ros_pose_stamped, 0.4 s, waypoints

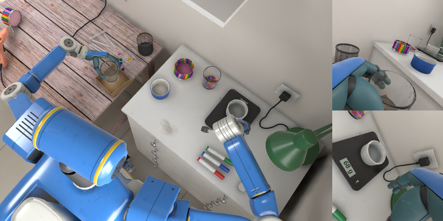R 479 -310 1040, -22 -37 -90, 97 -1 -23, 96, tips 15 -12 123, 21 106 124, 4 106 125. L 473 336 876, -30 -81 -50, -94 34 0, 65, tips 16 -7 124, 21 -87 125, 4 -89 125. Camera 69 -249 2164, 29 19 -94, 58 -81 2
right_pose: {position: {x: 0.4794, y: -0.3097, z: 1.0396}, orientation: {x: 0.679, y: 0.701, z: -0.212, w: 0.051}}
right_gripper: {position: 0.0960}
right_thumb: {thumb_x: 0.0150, thumb_y: -0.0120, thumb_z: 0.1231}
right_index: {index_x: 0.0211, index_y: 0.1060, index_z: 0.1241}
right_middle: {middle_x: 0.0040, middle_y: 0.1063, middle_z: 0.1253}
left_pose: {position: {x: 0.4729, y: 0.3357, z: 0.8765}, orientation: {x: 0.499, y: -0.709, z: 0.285, w: 0.409}}
left_gripper: {position: 0.0653}
left_thumb: {thumb_x: 0.0161, thumb_y: -0.0075, thumb_z: 0.1241}
left_index: {index_x: 0.0213, index_y: -0.0867, index_z: 0.1251}
left_middle: {middle_x: 0.0045, middle_y: -0.0888, middle_z: 0.1250}

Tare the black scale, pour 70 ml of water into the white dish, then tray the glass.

right_pose: {position: {x: 0.4791, y: -0.3099, z: 1.0397}, orientation: {x: 0.679, y: 0.701, z: -0.212, w: 0.051}}
right_index: {index_x: 0.0212, index_y: 0.1056, index_z: 0.1243}
left_pose: {position: {x: 0.4741, y: 0.3340, z: 0.8785}, orientation: {x: 0.505, y: -0.707, z: 0.285, w: 0.404}}
left_gripper: {position: 0.0510}
left_thumb: {thumb_x: 0.0221, thumb_y: -0.0565, thumb_z: 0.1101}
left_index: {index_x: 0.0205, index_y: -0.0539, index_z: 0.1191}
left_middle: {middle_x: 0.0047, middle_y: -0.0678, middle_z: 0.1211}
